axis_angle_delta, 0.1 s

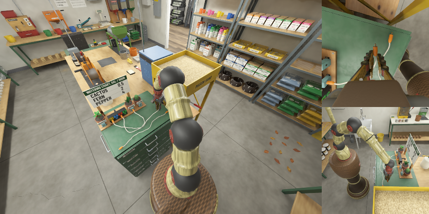R 587 -283 79, 0 0 -100, -96 -29 0, 11. Base. Camera 40 138 907, 50 -41 -76, -63 -77 0

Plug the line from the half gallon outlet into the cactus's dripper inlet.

position: 1.2 1.2 1.3; rotation: 0.04 0.04 1.00 9.0; gripper: 0.1
base: 0.0 0.0 0.0
